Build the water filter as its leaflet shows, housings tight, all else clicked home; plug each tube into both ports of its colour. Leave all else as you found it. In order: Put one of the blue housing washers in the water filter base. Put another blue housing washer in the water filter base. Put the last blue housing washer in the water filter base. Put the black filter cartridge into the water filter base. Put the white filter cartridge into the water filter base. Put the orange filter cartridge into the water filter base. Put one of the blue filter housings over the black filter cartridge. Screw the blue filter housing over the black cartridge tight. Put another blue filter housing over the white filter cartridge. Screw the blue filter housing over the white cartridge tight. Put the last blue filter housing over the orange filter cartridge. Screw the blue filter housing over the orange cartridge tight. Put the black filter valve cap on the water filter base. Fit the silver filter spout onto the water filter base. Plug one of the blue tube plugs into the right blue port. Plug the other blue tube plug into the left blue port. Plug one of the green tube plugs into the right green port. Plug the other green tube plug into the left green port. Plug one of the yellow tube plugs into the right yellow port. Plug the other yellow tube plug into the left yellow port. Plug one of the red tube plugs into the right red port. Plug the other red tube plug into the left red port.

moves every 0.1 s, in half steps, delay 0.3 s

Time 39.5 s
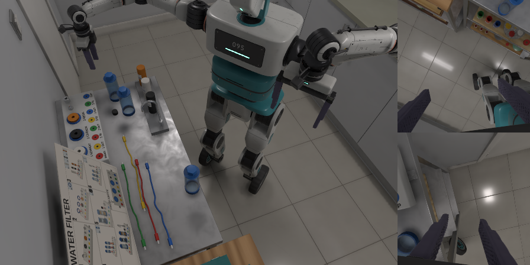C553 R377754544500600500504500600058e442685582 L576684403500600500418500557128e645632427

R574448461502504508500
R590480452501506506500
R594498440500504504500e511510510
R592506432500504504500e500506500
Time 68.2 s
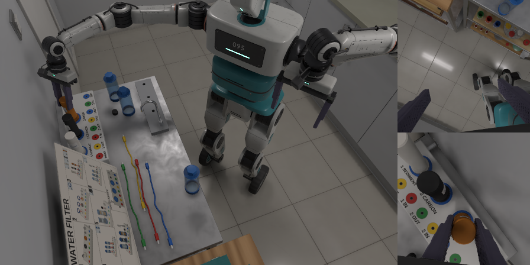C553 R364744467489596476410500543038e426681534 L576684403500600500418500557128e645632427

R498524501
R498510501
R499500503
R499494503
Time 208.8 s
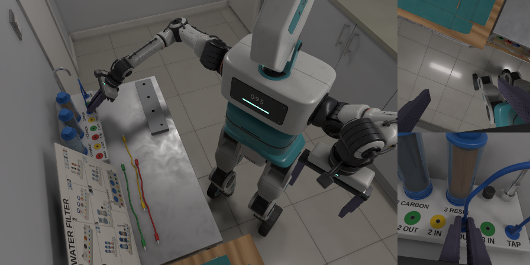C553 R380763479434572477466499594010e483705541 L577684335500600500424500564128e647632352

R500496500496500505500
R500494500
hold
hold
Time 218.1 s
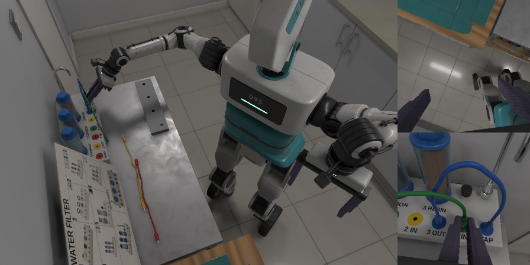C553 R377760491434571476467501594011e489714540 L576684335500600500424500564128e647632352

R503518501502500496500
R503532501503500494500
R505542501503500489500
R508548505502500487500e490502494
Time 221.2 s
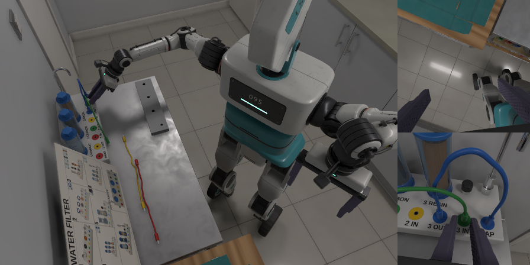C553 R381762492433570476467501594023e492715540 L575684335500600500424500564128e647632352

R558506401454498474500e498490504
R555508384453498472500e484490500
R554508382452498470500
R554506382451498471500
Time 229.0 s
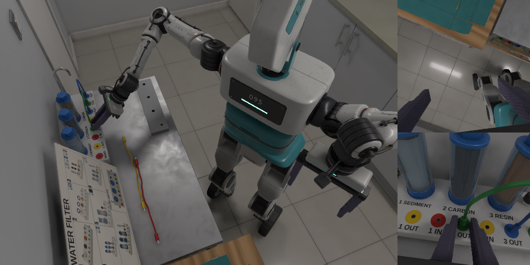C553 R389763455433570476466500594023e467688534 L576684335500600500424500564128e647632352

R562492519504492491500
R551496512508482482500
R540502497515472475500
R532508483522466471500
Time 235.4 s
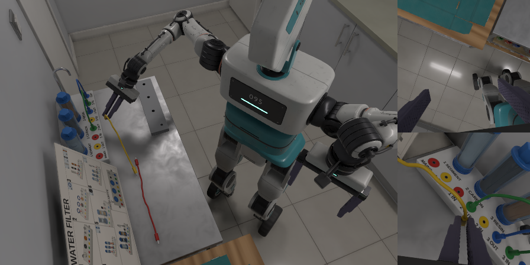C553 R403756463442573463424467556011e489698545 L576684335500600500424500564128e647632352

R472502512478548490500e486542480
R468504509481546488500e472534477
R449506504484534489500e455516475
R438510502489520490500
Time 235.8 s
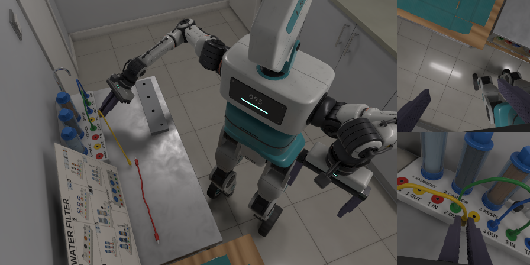C553 R396756466434568468447487584011e492707543 L576684335500600500424500564128e647632352

R459508501
R487502501497502499500
hold
hold
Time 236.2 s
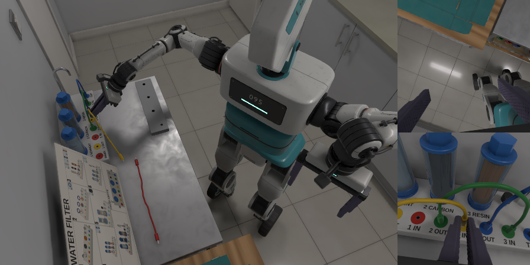C553 R385758467433571477466499594011e483711538 L575684335500600500424500564128e647632352

R499506498
R499512498
R500514500
R502516499
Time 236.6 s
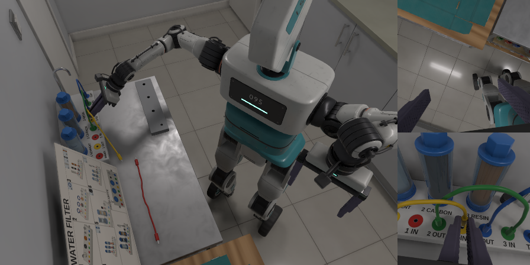C553 R385758467433571476467500594011e482711538 L576684335500600500424500564128e647632352

R502512499
hold
hold
R503518501501500495500
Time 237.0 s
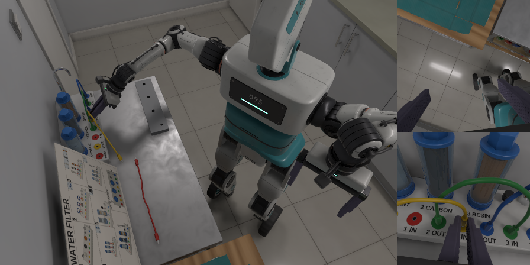C553 R385761467433570476467500594011e482711538 L576684335500600500424500564128e647632352

R504532502502500492500e492502495
R505540501503500489500
R508550505
R510552506500500493500
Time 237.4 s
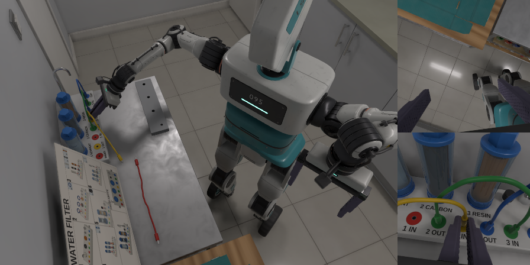C553 R385762467433571476467500594011e482711537 L576684335500600500424500564128e647632352

R510548506500500496500
R508548505505500481500
R504544502510500469500e447452489
R504530502505500481500e468460498
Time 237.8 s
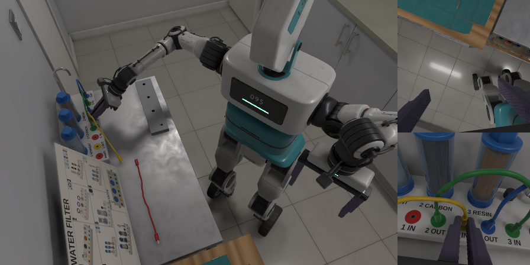C553 R385763467431569476467500594011e482712537 L576684335500600500424500564128e647632352

R503516501498500501500e507492508
R500504500497500506500
R500496500498500504500
R499494498
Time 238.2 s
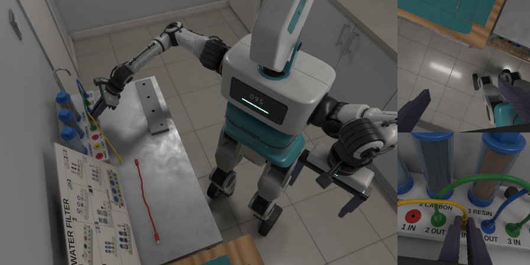C553 R385763467435573477467500594011e479707537 L576684335500600500424500564128e647632352

hold
hold
R499494498499500503512
hold
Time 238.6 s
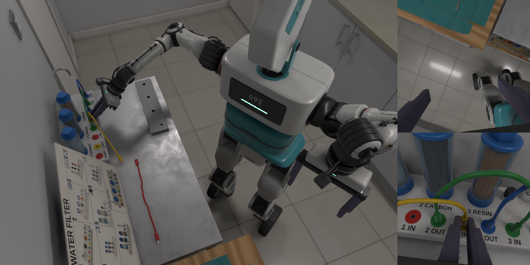C553 R385763467434571476467501594011e481708538 L575684335500600500423500564128e647632352

hold
hold
hold
hold
hold
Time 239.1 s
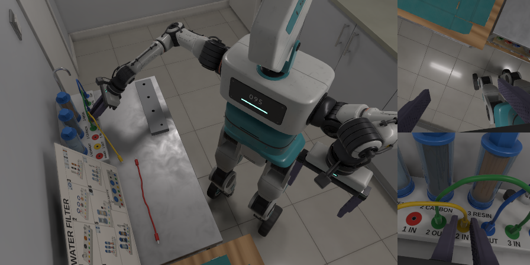C553 R385762467433570476467500594023e481708538 L576684335500600500424500564128e647632352

hold
hold
R530496512
R561490517497500499500
R578490498487500489500e562514522
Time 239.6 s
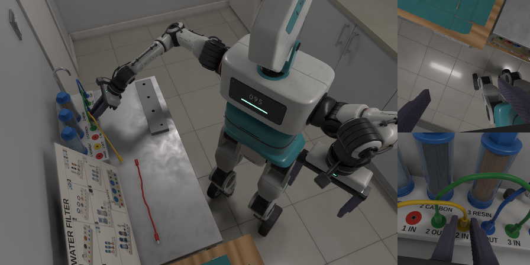C553 R385762467433570476467500594023e481708538 L576684335500600500424500564128e647632352

R580494467475502477500e539512512
R577502429466502469500e512510500
R574506401460502463500e487512489
R572504386457502463500e479518484
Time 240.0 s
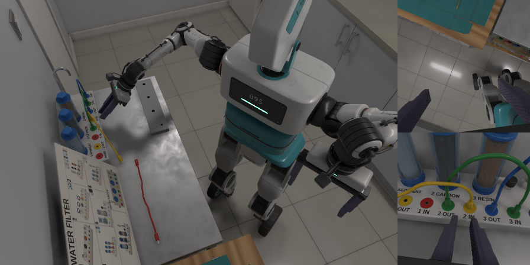C553 R398761467437572471467509594023e490710542 L576684335500600500424500564128e647632352

R571504384455502464500e481522483
R571502384455500466500e486528480
R564500392457500470500e491530480
R538500434473500481500e496522486
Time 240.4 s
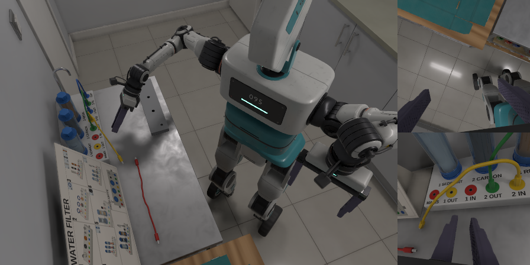C553 R415762446456574450477544587023e490714540 L576684335500600500424500564128e647632352

R513500478e500508496
hold
hold
hold
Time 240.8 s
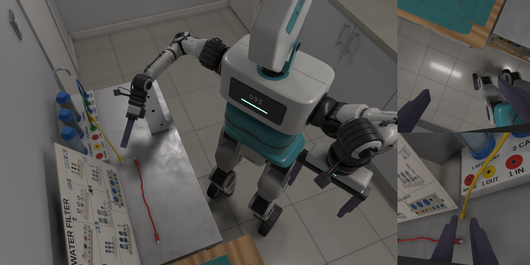C553 R425762428468567433487567573023e488719536 L576684335500600500424500564128e647632352

hold
R492512491500502500500e466458506
R485524479e421396507
R484528472e403382490
R486530469e407398469
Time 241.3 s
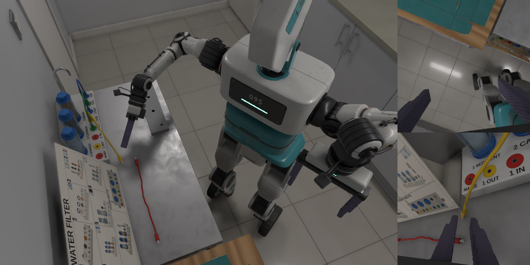C553 R425762427468567433487567573023e488719536 L576684335500600500424500564128e647632352

R489528469497500499500e421422456
R496520477e451458464
R498510489499500498500e477482481
R498502497e491492493
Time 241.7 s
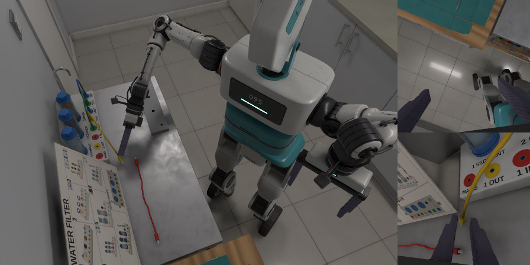C553 R422768421468567433487567573023e469697534 L576684335500600500423500564128e647632352

Re499500498
hold
R500500500500500500477
hold
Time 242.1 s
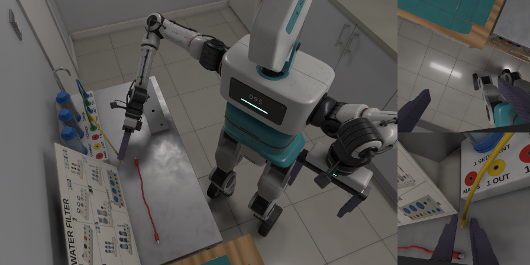C553 R421770419468566432488568572023e462691529 L576684335500600500424500564128e647632352

hold
hold
hold
hold
hold
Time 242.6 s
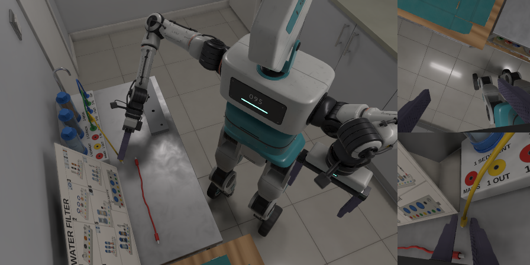C553 R422770419468566432488568572019e462691529 L576684335500600500424500564128e647632352

hold
R493476516515500510500
R484452532528498520500e515486517
R479452540536498525500e505478509
R473462537540498528500e491484493
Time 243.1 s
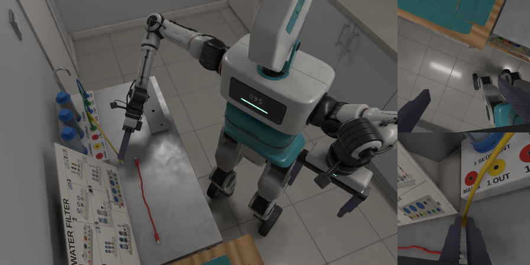C553 R421770419468567433487567573010e462691529 L576684335500600500424500564128e647632352

R464470533539498531500e482486485
R457478530539498531500e475488477
R451486524537498532500e469494467
R445490516535498533500
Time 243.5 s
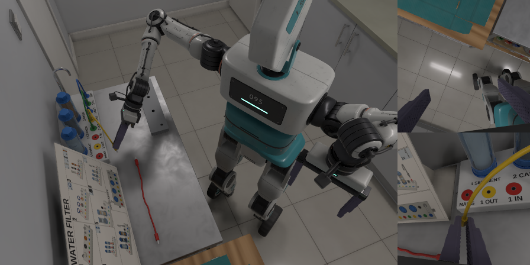C553 R416760427454575452474541588010e463688530 L576684335500600500424500564128e647632352

R434500506529500525500
R430508499520500518500
R454506497511500510500
R486502499
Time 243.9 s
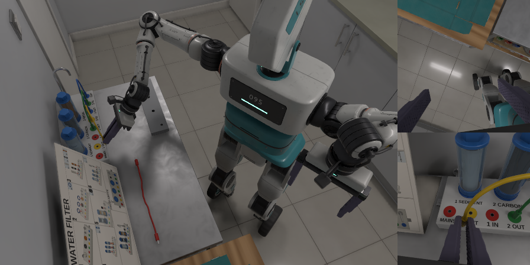C553 R405757432438573471467509594010e457686524 L576684335500600500424500564128e647632352

hold
hold
hold
hold
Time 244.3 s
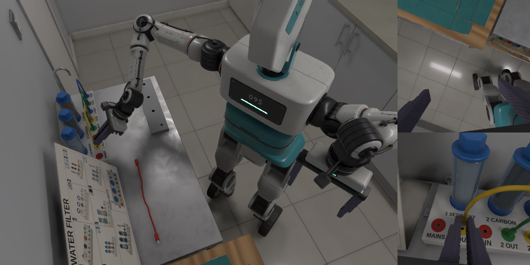C553 R397758432433571477467500594010e452685517 L576684335500600500424500564128e647632352

R500506500
R500510500
R500516500
R500518500
R500510500
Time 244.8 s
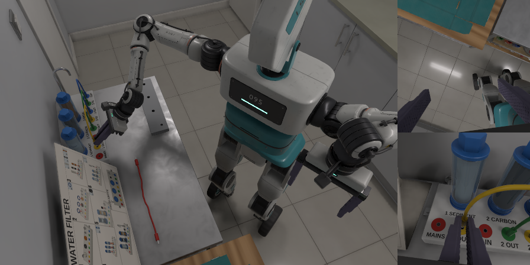C553 R397759432433571477467500594010e452685517 L576684335500600500424500564128e647632352

R500508500
hold
hold
R500520500502498496500
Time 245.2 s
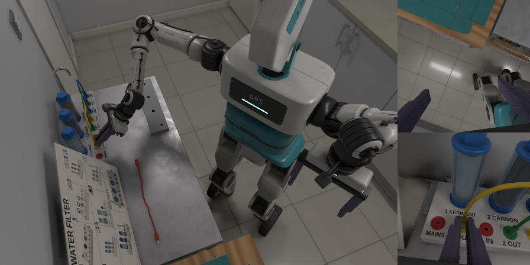C553 R397761432433570477467500594010e451685516 L576684335500600500424500564128e647632352

R503534501503498494500
R504542502504500491500
R506550503503500489500
R508554505500500493500
R510548506501500497500
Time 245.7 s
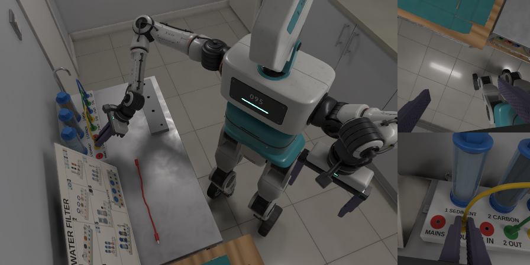C553 R397762432433570477467499594010e451685516 L576684335500600500424500564128e647632352

R506548506508500482500
R502546503510498466500
R501532502505500481500
R501514502498500501500
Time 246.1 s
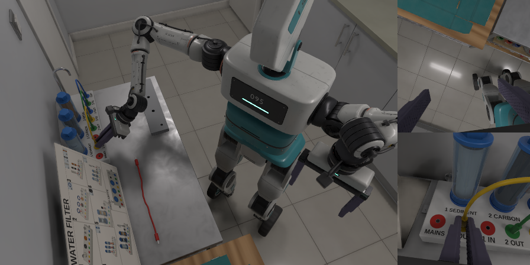C553 R397763432430568476467499594010e450686515 L577684335500600500424500564128e647632352

R498504501497500506500
R497496499496500505500
R497494499
R497494499499500503500
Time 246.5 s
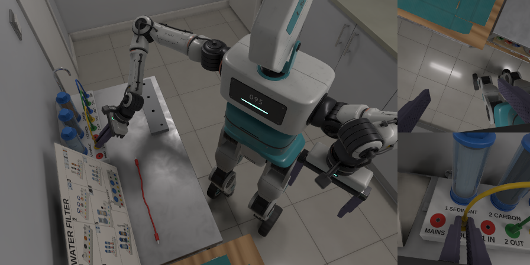C553 R397764432434572477467500594010e451685515 L576684335500600500423500564128e647632352

hold
hold
R497494499499500503513
hold
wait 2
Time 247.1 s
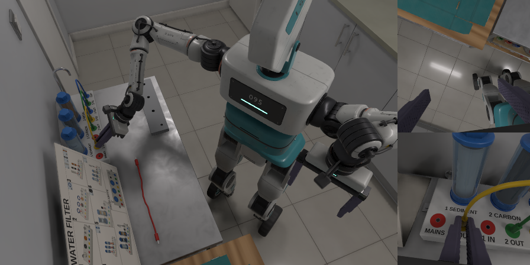C553 R397764432434571476467500594010e451685516 L575684335500600500424500564128e647632352

hold
hold
hold
hold
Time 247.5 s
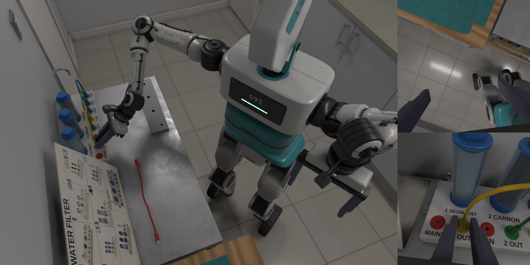C553 R397763432433570476467500594023e451685516 L576684335500600500424500564128e647632352

hold
R529494511
R558490519501498497500
R562492519504490491500
R554496510510480482500
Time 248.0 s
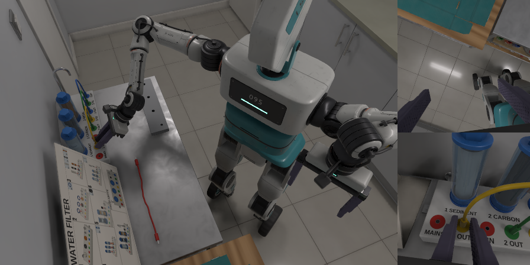C553 R397763432433570476467500594023e451685516 L576684335500600500424500564128e647632352

R544502492515472475500
R538508478519466470500
R536508470524464470500
R536508470527462470500
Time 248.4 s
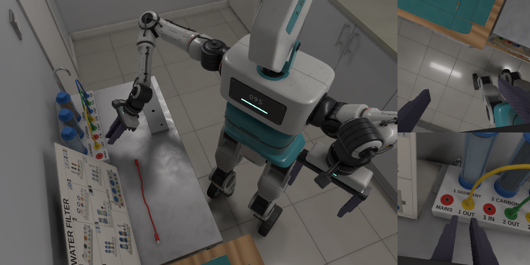C553 R411761435442577474457499590023e457685523 L576684335500600500424500564128e647632352

R537508471529462471500e460486444
R537506471529464471500e459478434 Le502498499
R535506473529464474500e462474423
R534506475531464477500e463480417
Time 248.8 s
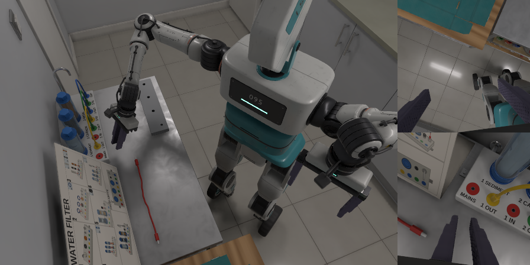C553 R418763429469592477433496574023e453684518 L576684335500600500424500564128e647632352

R532504476533464478500
R532506476533462478500
R530504476533462478500
R530502476534464480500
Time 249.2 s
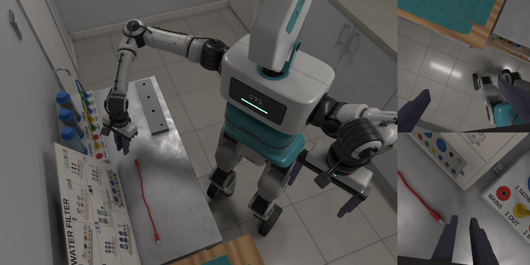C553 R426764423491599494415495552023e444680502 L576684335500600500424500564128e647632352

R528500477536464486500
R526500478537464492500
R522500478537462497500e514496385
R519500477537462499500
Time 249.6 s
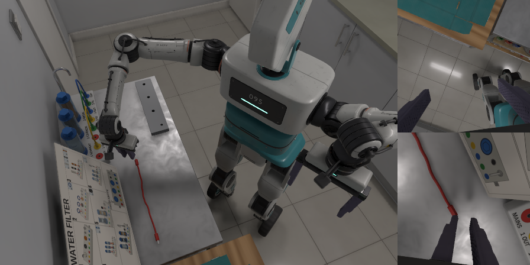C553 R433765418505598520403500525023e439678478 L576684335500600500424500564128e647632352

R518496475538464501500
R518498475539464503500
R515498475536462506500
R513496474533464509500
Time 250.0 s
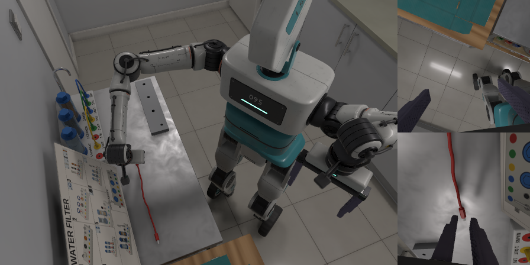C553 R438764412498588548400500496023e442678453 L576684335500600500424500564128e647632352

R509496483522478506500
hold
hold
hold
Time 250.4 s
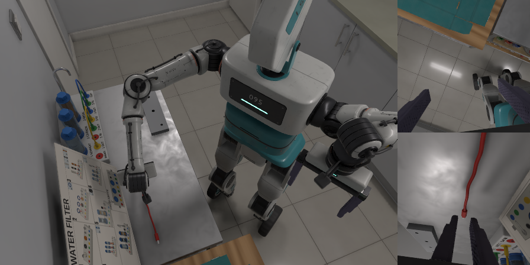C553 R441764407479572567405500470023e451682431 L576684335500600500424500564128e647632352

R494518517
R487536533
R486542539
R489534532e490504518
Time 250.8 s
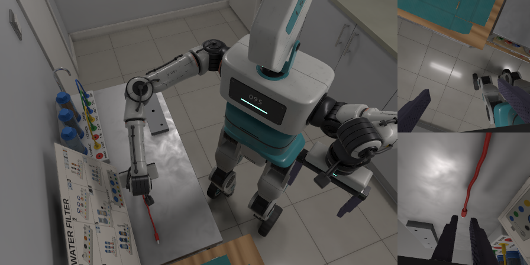C553 R441764407478571567405500469023e453683429 L576684335500600500424500564128e647632352

R494522522e494498510
R497510511e495504508
hold
hold
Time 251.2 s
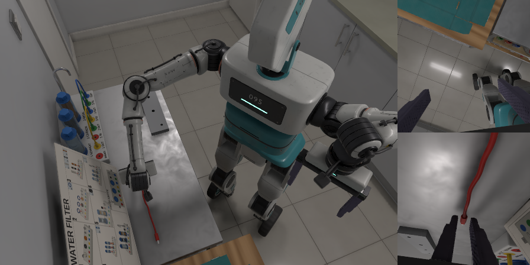C553 R438772415478571567405500469023e450686434 L576684335500600500424500564128e647632352

hold
R500502500498500501477
hold
hold
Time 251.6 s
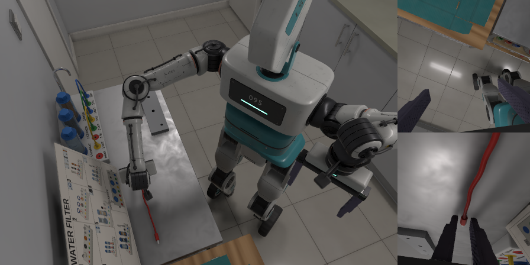C553 R438773416478571567405500469023e449686435 L575684335500600500424500564128e647633352

hold
hold
hold
hold
